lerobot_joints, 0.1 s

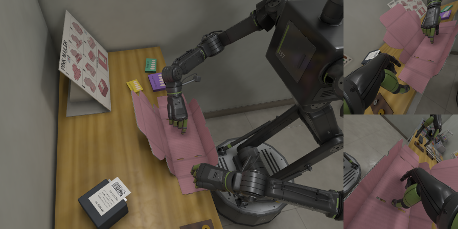R joints 40 22 -49 83 73 -74 -53, 460 -42 779, -1 1 -100, -1 100 1, 43, tips 15 7 125, 15 87 126, 6 43 75, -10 40 66, -22 39 60. L joints 35 69 -53 106 88 -35 -11, 455 247 847, 2 -26 -97, -80 58 -17, 43, tips 15 -7 125, 15 -86 125, 6 -44 74, -10 -40 66, -21 -39 60. Torso joints 414. Base. Camera 688 620 1680, -17 -62 -77, -97 23 4
{"right_j1.pos": 40.4, "right_j2.pos": 22.4, "right_j3.pos": -48.6, "right_j4.pos": 82.6, "right_j5.pos": 72.8, "right_j6.pos": -73.6, "right_j7.pos": -53.0, "right_grip.pos": 45, "right_thumb_x.pos": 15.0, "right_thumb_y.pos": 7.0, "right_thumb_z.pos": 124.5, "right_index_x.pos": 15.5, "right_index_y.pos": 86.8, "right_index_z.pos": 125.5, "right_middle_x.pos": 6.4, "right_middle_y.pos": 43.5, "right_middle_z.pos": 74.5, "right_ring_x.pos": -9.9, "right_ring_y.pos": 40.2, "right_ring_z.pos": 66.2, "right_little_x.pos": -21.5, "right_little_y.pos": 38.8, "right_little_z.pos": 59.6, "left_j1.pos": 34.8, "left_j2.pos": 68.7, "left_j3.pos": -52.6, "left_j4.pos": 106.3, "left_j5.pos": 88.0, "left_j6.pos": -35.0, "left_j7.pos": -11.0, "left_grip.pos": 45, "left_thumb_x.pos": 15.0, "left_thumb_y.pos": -7.0, "left_thumb_z.pos": 124.7, "left_index_x.pos": 15.1, "left_index_y.pos": -86.5, "left_index_z.pos": 125.4, "left_middle_x.pos": 6.3, "left_middle_y.pos": -43.6, "left_middle_z.pos": 74.2, "left_ring_x.pos": -9.7, "left_ring_y.pos": -40.1, "left_ring_z.pos": 65.9, "left_little_x.pos": -20.9, "left_little_y.pos": -39.2, "left_little_z.pos": 60.0, "t1.pos": 413.9, "forward.pos": 0.0, "left.pos": 0.0, "turn_left.pos": 0.0}

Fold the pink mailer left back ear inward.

{"right_j1.pos": 40.1, "right_j2.pos": 22.0, "right_j3.pos": -48.8, "right_j4.pos": 81.2, "right_j5.pos": 72.6, "right_j6.pos": -72.8, "right_j7.pos": -54.1, "right_grip.pos": 45, "right_thumb_x.pos": 15.1, "right_thumb_y.pos": 6.8, "right_thumb_z.pos": 124.5, "right_index_x.pos": 14.8, "right_index_y.pos": 86.5, "right_index_z.pos": 125.6, "right_middle_x.pos": 6.4, "right_middle_y.pos": 43.5, "right_middle_z.pos": 74.7, "right_ring_x.pos": -9.9, "right_ring_y.pos": 40.3, "right_ring_z.pos": 66.3, "right_little_x.pos": -21.3, "right_little_y.pos": 38.8, "right_little_z.pos": 59.6, "left_j1.pos": 34.9, "left_j2.pos": 68.5, "left_j3.pos": -52.6, "left_j4.pos": 106.1, "left_j5.pos": 88.0, "left_j6.pos": -35.1, "left_j7.pos": -11.1, "left_grip.pos": 45, "left_thumb_x.pos": 15.0, "left_thumb_y.pos": -6.3, "left_thumb_z.pos": 124.5, "left_index_x.pos": 15.1, "left_index_y.pos": -87.3, "left_index_z.pos": 125.4, "left_middle_x.pos": 6.3, "left_middle_y.pos": -43.7, "left_middle_z.pos": 74.2, "left_ring_x.pos": -9.9, "left_ring_y.pos": -41.0, "left_ring_z.pos": 66.2, "left_little_x.pos": -20.7, "left_little_y.pos": -39.3, "left_little_z.pos": 60.0, "t1.pos": 413.9, "forward.pos": 0.0, "left.pos": -0.1, "turn_left.pos": 0.0}
